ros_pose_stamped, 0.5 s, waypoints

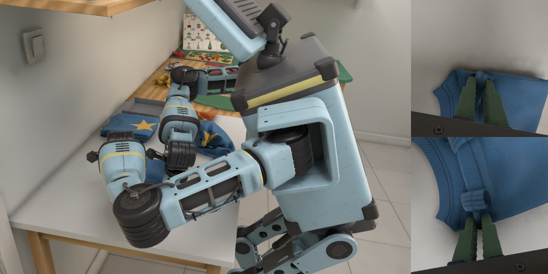R 378 73 38, 26 -38 -89, -1 -92 39, 9. L 529 75 37, 17 -38 -91, 0 -92 38, 11. Base. Camera 186 875 691, 9 -87 -49, -98 -15 9
right_pose: {position: {x: 0.3784, y: 0.0731, z: 0.0382}, orientation: {x: 0.972, y: 0.021, z: 0.129, w: 0.198}}
right_gripper: {position: 0.0090}
left_pose: {position: {x: 0.5290, y: 0.0754, z: 0.0371}, orientation: {x: 0.977, y: 0.016, z: 0.084, w: 0.193}}
left_gripper: {position: 0.0114}
base: {forward: 0.0000, left: 0.0000, turn_left: 0.000}

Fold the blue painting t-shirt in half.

right_pose: {position: {x: 0.3791, y: 0.0816, z: 0.0378}, orientation: {x: 0.984, y: 0.011, z: 0.128, w: 0.121}}
right_gripper: {position: 0.0283}
left_pose: {position: {x: 0.5293, y: 0.0837, z: 0.0371}, orientation: {x: 0.990, y: 0.010, z: 0.084, w: 0.117}}
left_gripper: {position: 0.0284}
